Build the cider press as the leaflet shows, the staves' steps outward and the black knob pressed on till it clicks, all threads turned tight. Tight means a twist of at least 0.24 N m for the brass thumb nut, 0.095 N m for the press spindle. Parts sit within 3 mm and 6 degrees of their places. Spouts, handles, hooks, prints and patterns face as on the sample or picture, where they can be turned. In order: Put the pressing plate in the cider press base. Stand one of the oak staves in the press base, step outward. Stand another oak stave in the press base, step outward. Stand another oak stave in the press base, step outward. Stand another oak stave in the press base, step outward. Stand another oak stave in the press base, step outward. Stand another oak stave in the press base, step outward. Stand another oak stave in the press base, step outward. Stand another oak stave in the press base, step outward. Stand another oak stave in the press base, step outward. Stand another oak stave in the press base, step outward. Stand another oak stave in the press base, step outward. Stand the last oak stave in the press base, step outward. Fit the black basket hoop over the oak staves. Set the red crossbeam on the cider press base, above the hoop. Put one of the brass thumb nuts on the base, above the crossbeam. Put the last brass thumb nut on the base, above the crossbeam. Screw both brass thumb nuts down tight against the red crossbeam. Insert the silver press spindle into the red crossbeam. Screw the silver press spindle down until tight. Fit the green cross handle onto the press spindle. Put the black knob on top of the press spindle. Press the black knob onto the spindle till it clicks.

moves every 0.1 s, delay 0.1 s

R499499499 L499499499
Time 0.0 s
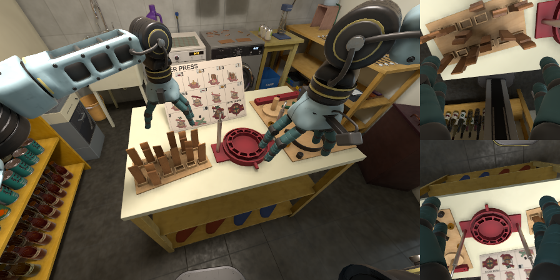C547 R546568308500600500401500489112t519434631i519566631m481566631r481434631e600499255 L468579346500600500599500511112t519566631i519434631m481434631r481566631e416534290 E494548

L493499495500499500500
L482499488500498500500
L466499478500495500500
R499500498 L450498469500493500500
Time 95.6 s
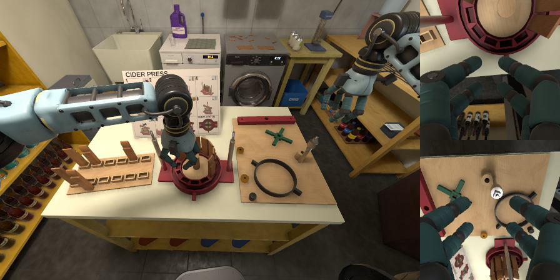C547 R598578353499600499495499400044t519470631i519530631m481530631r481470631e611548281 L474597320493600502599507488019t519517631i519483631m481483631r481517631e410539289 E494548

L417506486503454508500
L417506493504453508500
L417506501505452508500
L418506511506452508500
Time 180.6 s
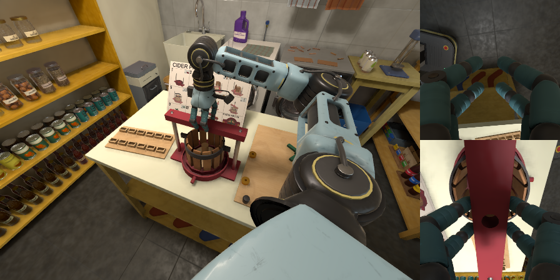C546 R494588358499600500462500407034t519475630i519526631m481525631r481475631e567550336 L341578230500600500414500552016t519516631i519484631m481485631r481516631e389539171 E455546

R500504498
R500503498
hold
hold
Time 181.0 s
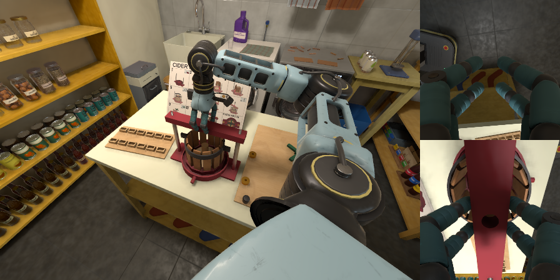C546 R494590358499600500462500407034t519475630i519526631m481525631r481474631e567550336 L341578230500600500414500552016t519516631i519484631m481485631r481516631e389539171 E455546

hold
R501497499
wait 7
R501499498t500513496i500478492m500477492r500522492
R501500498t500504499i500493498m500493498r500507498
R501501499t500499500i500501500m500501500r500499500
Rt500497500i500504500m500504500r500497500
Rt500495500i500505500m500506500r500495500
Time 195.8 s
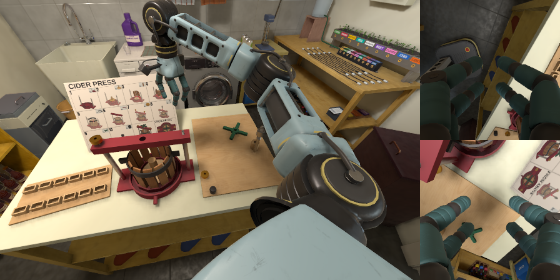C546 R468572374498600500429498571044t519470632i519530631m481529631r481471631e535542342 L381578242500600500451501587016t519516631i519484631m481485631r481516631e390539168 E455546

B514517431
B512515438
B511513447
B509511456
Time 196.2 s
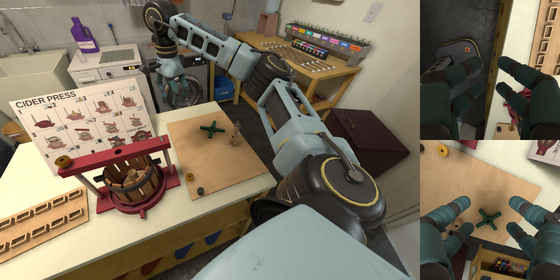C546 R468572374498600500429498571044t519470632i519530631m481529631r481471631e535542342 L381578242500600500451501587016t519516631i519484631m481485631r481516631e390539168 E455546

B507509466
B505506476
B503503488
hold
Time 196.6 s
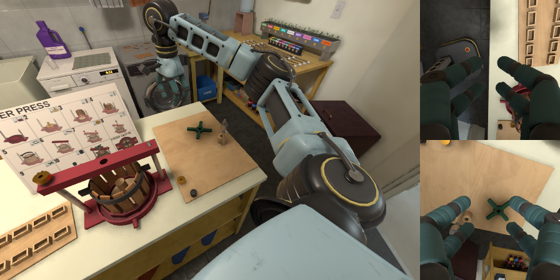C546 R468572374498600501429498571044t519470632i519530631m481529631r481471631e535542342 L381578242500600500451501587016t519516631i519484631m481485631r481516631e390539168 E455546

hold
hold
hold
hold
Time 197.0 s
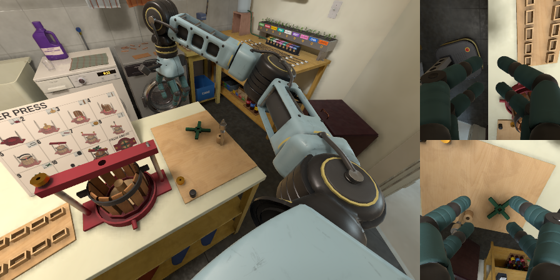C546 R468572374498600501429498571044t519470632i519530631m481529631r481471631e534542342 L381578242500600500451500587016t519516631i519484631m481485631r481516631e390539168 E455546

E503500
E521502
E552505
E587508
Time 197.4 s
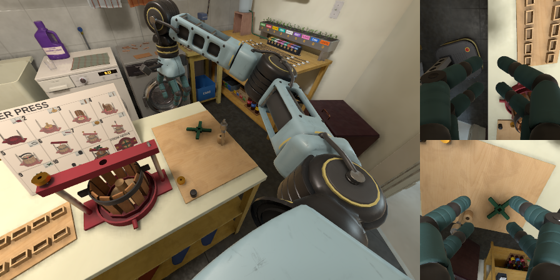C546 R470572374498600501430498572044t519470632i519530631m481529631r481471631e536542341 L381578244500600500452501588016t519516631i519484631m481485631r481516631e389539169 E456546

E613510
E623511
E613510
E585508
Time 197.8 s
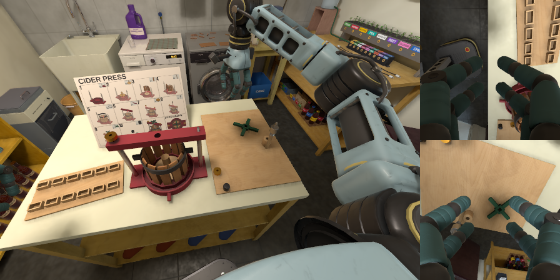C548 R528571375498600501464498593044t519470632i519530631m481529631r481471631e577542319 L396577289500600500490500600016t519516631i519484631m481485631r481516631e374539217 E479548

hold
hold
hold
hold
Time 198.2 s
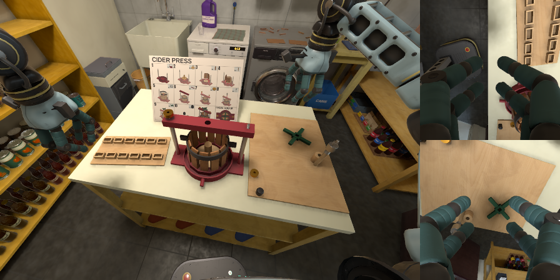C549 R568571360499600502492498600044t519470632i519530631m481529631r481471631e599541293 L417576316500600500519500598016t519516631i519484631m481485631r481516631e376538253 E496550

hold
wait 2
R496508492500498500500
R491518485500496500500
R484532475500492500500
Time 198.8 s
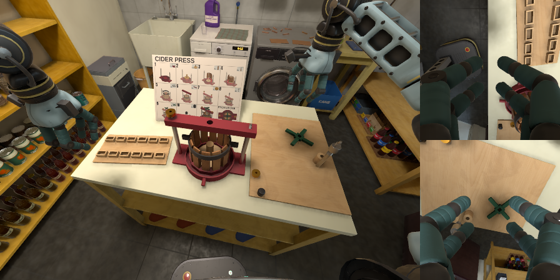C549 R569571360499600502492498600044t519470632i519530631m481529631r481471631e599541292 L418576317500600500520500598016t519516631i519484631m481485631r481516631e376538254 E496550

R479543467499489500500
R475551461499487500500
R472555458499487500500
R471556456499487500500
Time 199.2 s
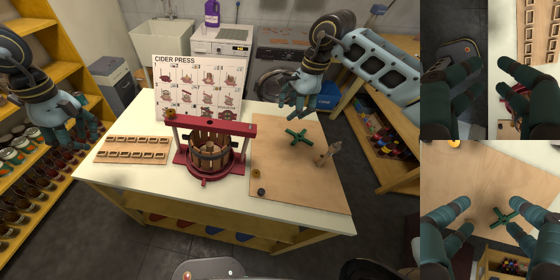C549 R563584351499600502481498598044t519470632i519530631m481529631r481471631e605547288 L418576317500600499520501598016t519516631i519484631m481485631r481516631e376538254 E496550

R471557456499486500500
R473558458499487500500
R475561462498488500500
R480563469498490500500
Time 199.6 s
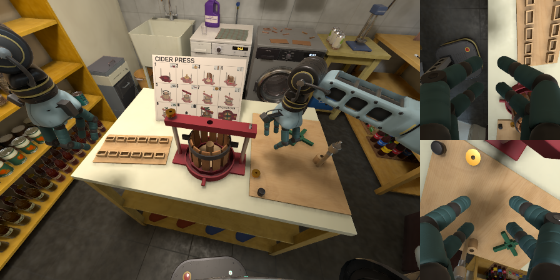C549 R554602337500600501467499594044t519470632i519530631m481529631r481471631e609554284 L418576317500600499520501598016t519516631i519484631m481485631r481516631e376538255 E496550

R485563477499493500500
R491554485500495501500
R496541492
R499524496500499501500
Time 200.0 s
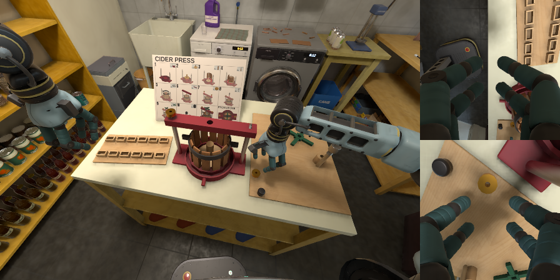C549 R548623329501600500458500591044t519470632i519530631m481529631r481471631e609561283 L418576317500600499520500598016t519516631i519484631m481485631r481516631e376538255 E496550

hold
hold
hold
hold
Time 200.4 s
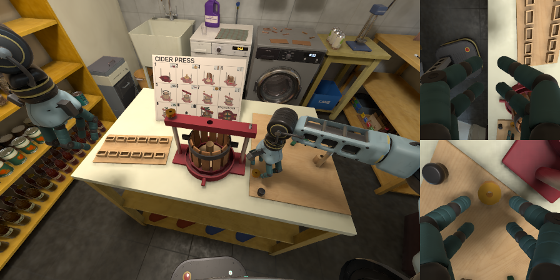C549 R547629328500600500457500590044t519470632i519530631m481529631r481471631e608563283 L418576317500600500520500598016t519516631i519484631m481485631r481516631e376538255 E496550

R500507499
R500515499
R500521499e496504503
R500520499
R500514499
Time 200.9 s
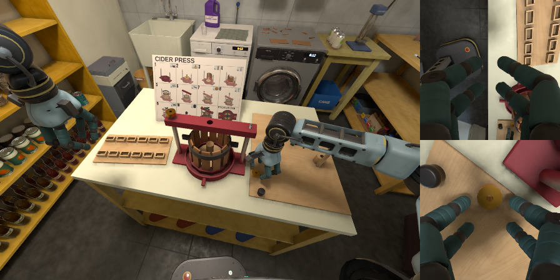C549 R547633328500600500457500590044t519470632i519530631m481529631r481471631e608564283 L418576317500600500520500598016t519516631i519484631m481485631r481516631e376538255 E496550

hold
hold
Rt499507499i500494499m500495500r500505500
Rt499513499i500488499m500488500r500512500
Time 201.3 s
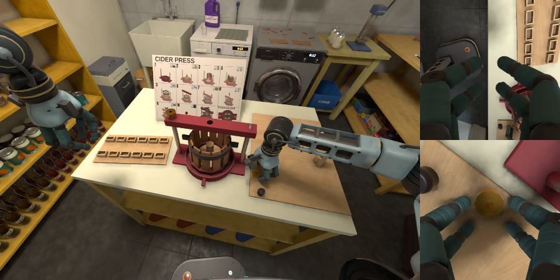C549 R547637328500600500457500590044t519470632i519530631m481529631r481471631e607565283 L418577317500600500520500598016t519516631i519484631m481485631r481516631e376538255 E496550

Rt500513500i500488500
Rt500511500i500489500m500488500r500512500
Rt500503498i500493498m500495498r500505498
Rt500512494i500478491m500483492r500517492
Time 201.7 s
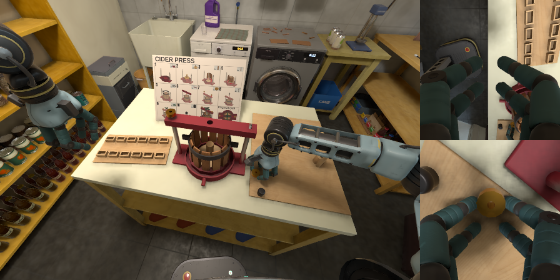C549 R547636328500600500457500590027t519480632i519523632m481518631r481482631e607565283 L418577317500600500520500598016t519516631i519484631m481485631r481516631e376538255 E496550

Rt500521489i500465482m500473484r500527484
Rt500524489i500464480m500473484r500527484
Rt500526488i500462479m500480488r500520488
Rt500525489
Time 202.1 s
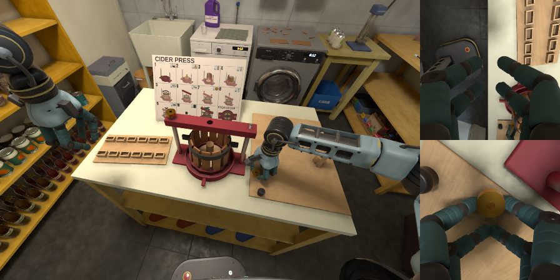C549 R547637328500600500457500590024t519481630i519521631m481505625r481495625e607565283 L418577317500600499520501598016t519516631i519484631m481485631r481516631e376538255 E496550

hold
hold
R500488499 L508498503500491500500t500512500i500488500m500487500r500513500
R500474500 L517497508500481500500t500514500i500486500m500486500r500514500
R502455502 L530495515500466500500i500488500
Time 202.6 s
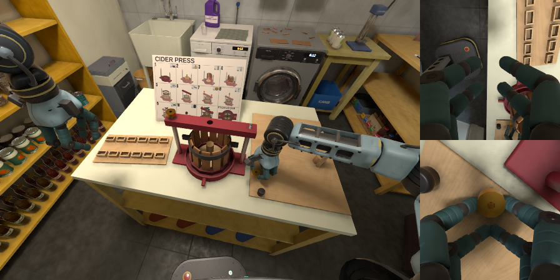C549 R547635328500600500457500590024t519481630i519521631m481505625r481495625e607565283 L419576317500600499515501599026t519522631i519479631m481480631r481521631e376538255 E496550

R504441507500499500500 L540494521500455500500
R509435517500498500500 L548493526500446500500
R514434529500497500500 L552492529500440500500e533481542
R519438539500497500500 L553491531501437500500
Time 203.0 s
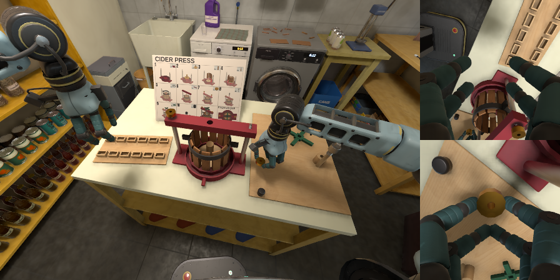C549 R549617331500600500456500590024t519481630i519521631m481505625r481495625e609559283 L431575324500600499466501594043t519530631i519470631m481471631r481529631e382534265 E496550

R520440544500496500500 L554491532501436501500
R514439542500495500500 L553491533501436500500
R505436535500495500500 L551491535501436500500
R488434520501495499500 L547491539501435500500
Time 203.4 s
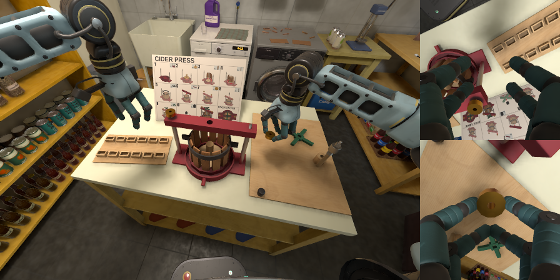C549 R554597345500600500452500588024t519481630i519521631m481505625r481495625e605553287 L449572335500600499412500548044t519530631i519470631m481471631r481530631e395528278 E496550

R473434504501495499500e475470519 L542493542501436500500
R459438489501495499500e475465516 L534502544502442500500e556496527
R453447480500496500500e476460512 L525513542502451500500
R454471478500496500500e480474510 L514522530502467500500
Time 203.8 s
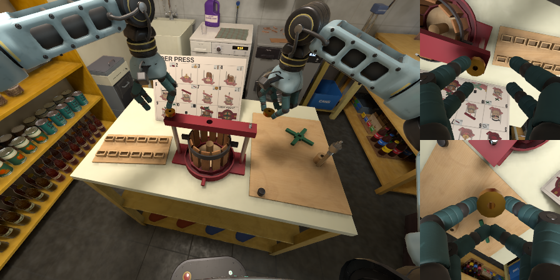C549 R546575347500600500447500585024t519481630i519521631m481505625r481495625e598543293 L462570349500600498402499480044t519530631i519470631m481471631r481530631e413525289 E496550

R461498480500497500500e486488507 L505527516
R474519486 L500527505
R487527492 L499524500
R496521496 L499515499
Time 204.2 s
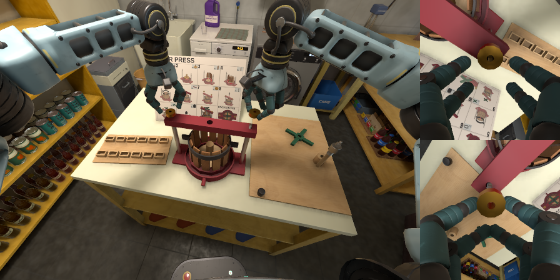C549 R534574342501600501444500583024t519481630i519521631m481505625r481495625e593537296 L465579355500600499409499459044t519530631i519470631m481471631r481530631e421528293 E496550

L500507498
hold
hold
hold
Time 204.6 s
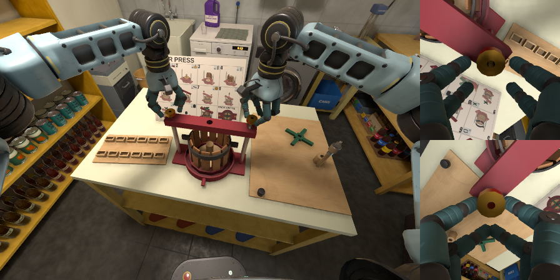C549 R534578341500600500444500583024t519481630i519521631m481505625r481495625e593539296 L465582355500600500409500460044t519530631i519470631m481471631r481530631e420529293 E496550

R499499499
Rt500524490i501461478
hold
R499499499 L499500499
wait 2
R499500498
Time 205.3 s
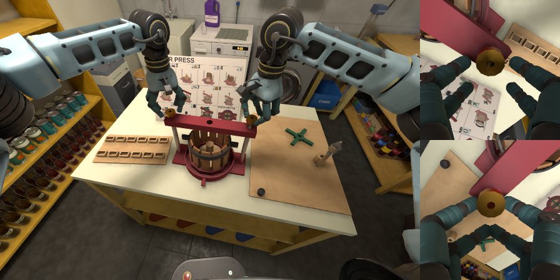C549 R534578341500600500444500583024t519481630i519521631m481505625r481495625e593539296 L465582355500600500409500460044t519530631i519470631m481471631r481530631e420529293 E496550

R500502497500500502500
R500505497
R500506497
R500506498
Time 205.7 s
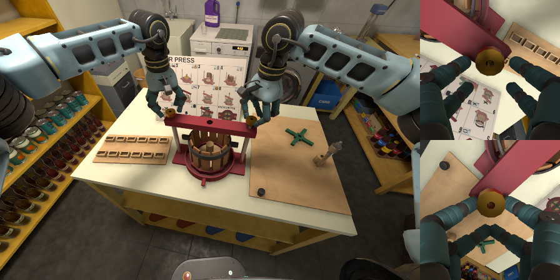C549 R534580341499600500444499583024t519481630i519521631m481505625r481495625e594540295 L465582355500600500409500460044t519530631i519470631m481471631r481530631e420529293 E496550

R500506499 L499499498
R500506499
R499506499
R499505499
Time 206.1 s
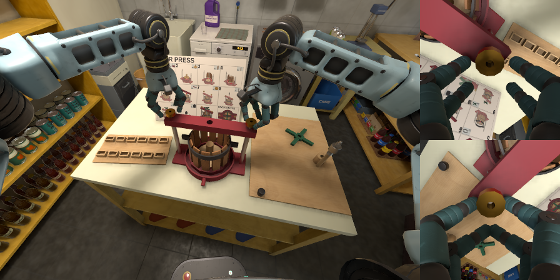C549 R534582341498600500444499583024t519481630i519521631m481505625r481495625e595541295 L465582355500600500409500460044t519530631i519470631m481471631r481530631e420529293 E496550

R499504499
R499499499
hold
hold
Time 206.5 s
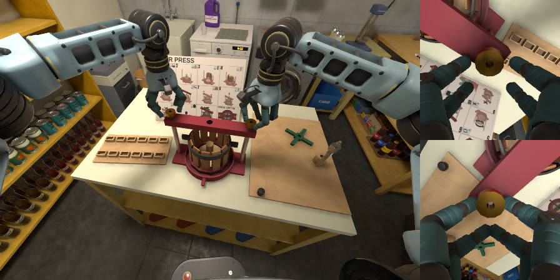C549 R534582341498600500444499583024t519481630i519521631m481505625r481495625e595541295 L465582355500600500409500460044t519530631i519470631m481471631r481530631e420529293 E496550

hold
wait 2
Lt500492500i500509500m500508500r500492500
L500499499t500488500i500512500m500512500r500488500
Lt500488500i500512500m500512500r500488500
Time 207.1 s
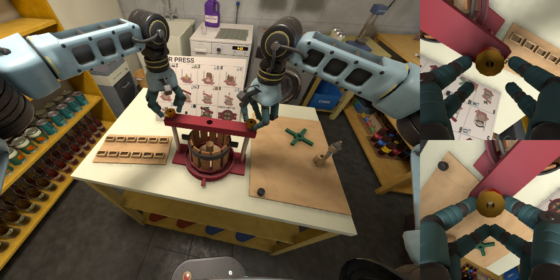C549 R534582341498600500444499583024t519481631i519521631m481505625r481495625e595541295 L465582355500600500409500460037t519526631i519474631m481474631r481526631e420529293 E496550

Lt500494500i500506500m500506500r500494500
Lt500496498i500510496m500506497r500494497
Lt500490495i500519492m500513494r500487494
Lt500485494i500525489m500518491r500481491
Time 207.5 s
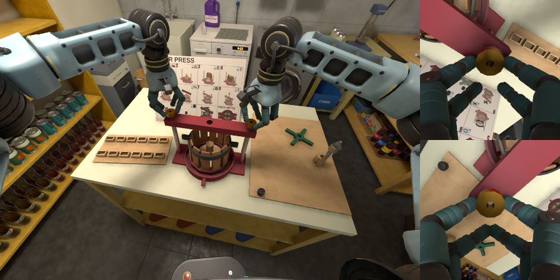C549 R534582341498600500444499583024t519481631i519521631m481505625r481495625e595541295 L465582355500600500408500460028t519522631i519478632m481484630r481516630e420529293 E496550

Lt500485494i500523490m500514493r500485493
R500499497500512500500t500529486i501457472m500475483r500524483 L501499499500513500500t500478490i500533482m500518489r500482489
R501500493500535500500t500530485i501456470m500474481r500526481 L505499500500535500500t500472486i500541475m500523485r500477484
R501500490500557500500i501456470 L509499500500557500500i500541474m500523485r500477484
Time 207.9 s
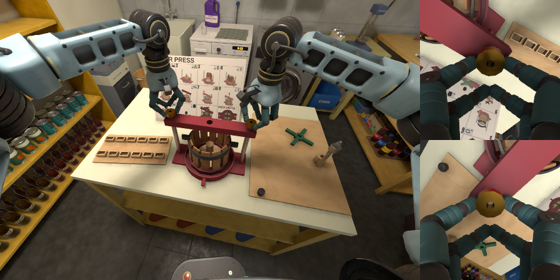C549 R534582341498600500449499586024t518481630i519521631m481505625r481495625e595541295 L465582356500600500406500466026t519521630i519479631m481495625r481505625e420529293 E496550

R500500487500570500500i501456470 L511498498500570500500t500470485i500544471m500525483r500475482
R497499487500575499500i501456470 L511498496500574500500i500544472
R494499487500576499500i501456470e500494499 L510498494500575500500
R492499488500576499500 L508499491500575500500
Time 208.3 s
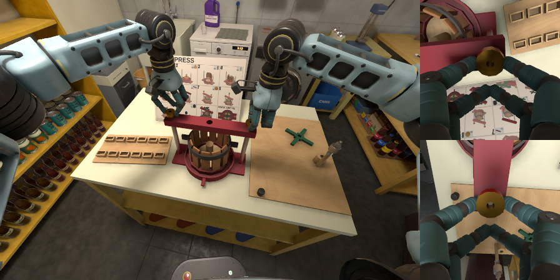C549 R534582337499600502523499597023t518481630i519521631m481505625r481495625e597541294 L469582355500600500408500540025t519520630i519480631m481495625r481505625e422531294 E496550

R490500490500576499500 L507498489500576500500
R488500492500575500500 L504498488500576500500
R487500495500575500500 L502498487500576500500
R486500497500576500500 L499499487500575500500
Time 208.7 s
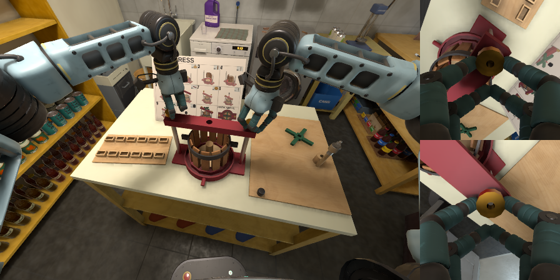C549 R531582334501600502588498547023t518481630i519521631m481505625r481495625e596539294 L471582352500600500471500596025t519520630i519479631m481495625r481505625e421532294 E496550

R486500500500576499500e487493507 L497499487500575500500
R486500503500576499500e486491507 L494499488500575500500
R487500505500576499500 L492499489500576500500
R489500508500576500500 L490499491500576500500
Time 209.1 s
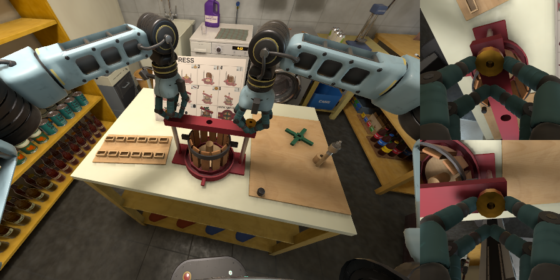C549 R528582335502600500593498464023t518481630i519521631m481505625r481495625e592537296 L471582349500600500553500585024t519520630i519479631m481495625r481505625e418534294 E496550

R491500509500575500500 L488499493500576500500
R493500511500575500500 L487499496500576500500
R495500512500575499500 L486499498500575500500e491500496
R498500512500576499500 L486499501501575500500e492502497
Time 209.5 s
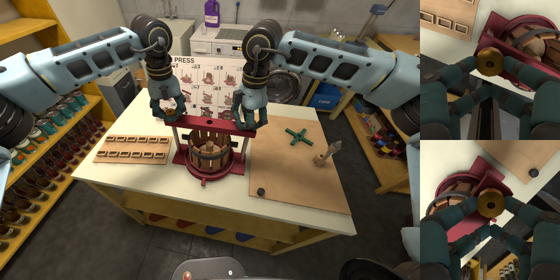C549 R525582338501600498534498406023t519481630i519521631m481505625r481495625e589536298 L468582346500600499599500515024t519520630i519479631m481495625r481505625e414536293 E496550

R501500512500576499500 L487499504501575499500e494503498
R504500511500576499500 L488499506500576499500e498504500
R506499510500576499500 L490499508500576500500
R508499508501576499500 L492499510500575500500
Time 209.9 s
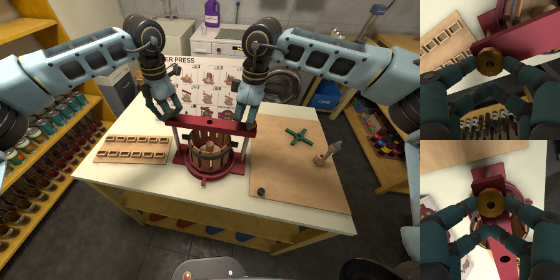C549 R526582341500600497451498413023t519481630i519521631m481505625r481495625e588535299 L464582348500600500576500435024t519520630i519480631m481495625r481505625e412537292 E496550

R510499506501576499500 L495499511500575500500
R511499504501576500500i501456469e507494495 L497499512500575500500
R511499501500575500500e508493494 L500499512500576499500
R509500499500563500500 L501499510500563499500
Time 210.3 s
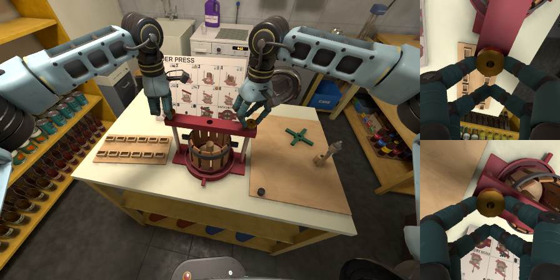C549 R529582343499600498402499480023t519481630i519521631m481505625r481495625e589534297 L462582351499600500501500400024t519520630i519480631m481495625r481505625e413538293 E496550

R506499499500540500500 L502499506500540499500
R502499499500519500500
hold
hold
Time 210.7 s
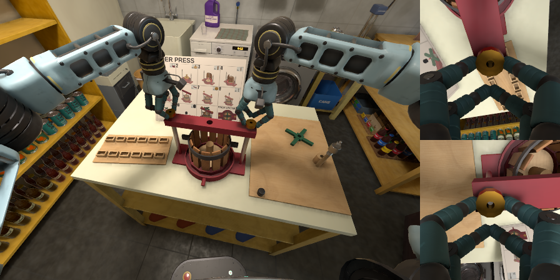C549 R531583343498600499403498525023t519481630i519521631m481505625r481495625e592532295 L462583353500600500457500410024t519520630i519480631m481495625r481505625e415538294 E496550

Ri501456469
Ri501456469 L500498499500500500500
R500499499500502500500i501456469 L500498500500501500500
R500499499500503500500t500523491i501464480m500480487r500520487 L500498500500503500500t499477491i501536481m500519488r500480488
R500499499500501500500t500508497i500486495m500493496r500507496 L500499499500500500500t500492498i500513496m500507497r500493497
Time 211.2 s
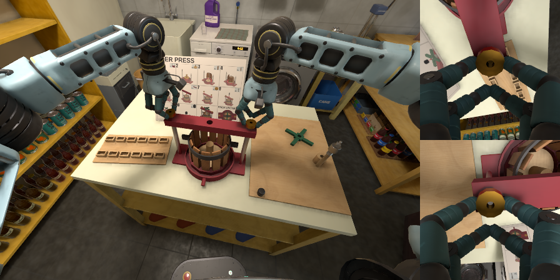C549 R531583343498600499403499526023t519481630i519521631m481505625r481495625e592532295 L463582353500600500455500410024t519520630i519480631m481495625r481505625e415538294 E496550

R498500500500494500500t500499500i500501500m500501500r500499500 L500499498500493500500t500501500i500499500m500499500r500501500
R495500500500473500500t500497500i500503500m500503500r500497500 L498499495500472500500t500503500i500497500m500497500r500503500
R492500500500451500500t500496500i500505500m500504500r500496500 L498499491500450500500t500504500i500495500m500495500r500504500
R489500499500434501500t500492500i500509500m500515503r500485503 L499499488500433500500t500507500i500493500m500485503r500514503
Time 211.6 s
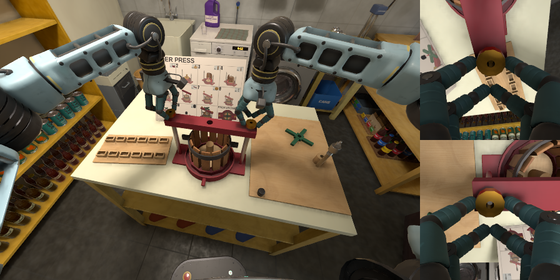C549 R530583343498600498401499512029t519478631i519523631m481507626r481492626e591532296 L462582353500600500469500405031t519524630i519477631m481493626r481508626e415538294 E496550

R488499497501426501500t500492500i500506500m500517504r500483504 L501499487500426500500t500508500i500495500m500483504r500516504
R489499494500424501500t500497500i500502500m500516504r500485504 L503500487500424500500t500504500m500485504r500515504
R490499492501424500500r500490502 L505500487500423500500t500499501m500490503r500510503
R492499490500424500500m500506501r500494501e495502503 L508500489500423500500m500494502r500506502e501494499
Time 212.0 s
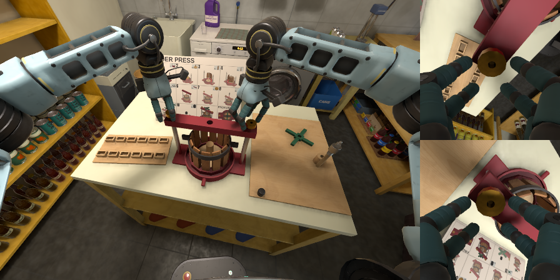C549 R527583342499600497423498436042t519471631i519529631m481523630r481477630e589534297 L463582349500600500548500413043t519531631i519472631m481477629r481523630e412538292 E496550

R494500489500424500500m500503501r500496501e496500502 L510499491500423500500r500504501
R496499488500424501500m500502501 L511499494500424500500t500499500
R499499487500424501500 L512499496500424500500
R501499487500424501500 L512499499500424500500m500499500
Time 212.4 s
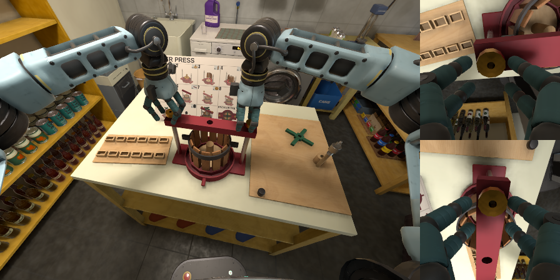C549 R525583339501600498499498400040t519472631i519528631m481528631r481472631e588535298 L466582346500600500598500481041t519528631i519472631m481473631r481528631e413536292 E496550

R504499487500424500500 L512499502500423500500
R506500489500424500500 L511500504500423500500
R508500490500423500500 L510500506501424500500
R510500492500424501500 L507499508501424500500
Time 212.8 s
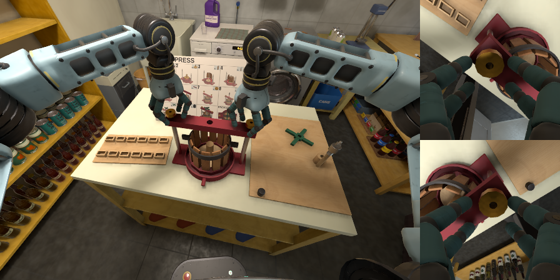C549 R526583336503600500575498434040t519472631i519528631m481528631r481472631e590537297 L470582348500600499578500562040t519528631i519472631m481472631r481528631e416535293 E496550

R511499494500424501500e511504494 L505499510500424500500
R512499496500424500500e510502494 L502499510500423500500
R511499499500424500500 L500499511500423500500
R511499502500424500500 L497499510500423500500
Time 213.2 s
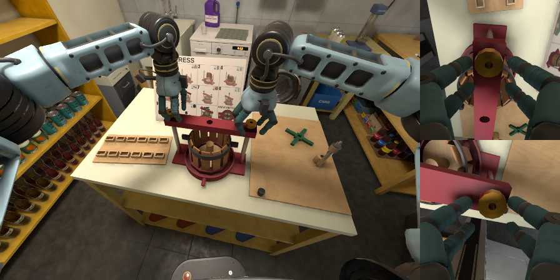C549 R530582334502600502599498515040t519472631i519528631m481528631r481472631e594538295 L471582351500600500503500600040t519528631i519472631m481472631r481528631e420534294 E496550

R510500504500424500500 L495500510500424500500
R509500507500423500500 L492500508500424500500e505495500
R507499508500423500500 L490500507500424501500
R505499510500423500500 L489499504500424501500
